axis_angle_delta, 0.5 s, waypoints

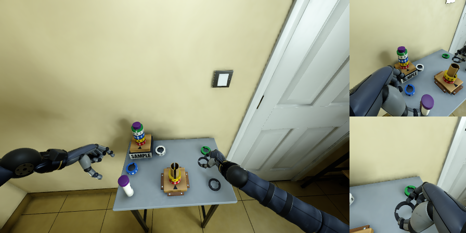R 501 -180 76, 30 51 -80, 87 -50 1, 26, tips 15 17 124, 15 73 125, 6 45 65, -10 42 58, -22 41 52. L 421 242 216, -10 -49 -87, -98 20 0, 51, tips 15 -2 124, 15 -92 125, 6 -44 74, -10 -40 66, -22 -39 59. Base. Camera 135 -5 684, 76 -4 -64, -6 -100 0

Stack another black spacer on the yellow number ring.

right position: -0.7 1.9 4.4; rotation: -0.08 0.02 1.00 22.1; gripper: 1.1; thumb: 0.1 1.4 -0.2; index: 0.2 -1.4 -0.3; middle: 0.0 0.0 -0.1; ring: 0.0 0.0 0.0; little: 0.0 0.0 0.0
left position: 0.0 0.0 0.0; rotation: 0.38 -0.43 -0.82 0.5; gripper: 5.1; thumb: 0.0 0.1 0.0; index: 0.0 -0.1 0.0; middle: 0.0 0.0 0.0; ring: 0.0 0.0 0.0; little: 0.0 0.0 0.0
base: 0.0 0.0 0.0
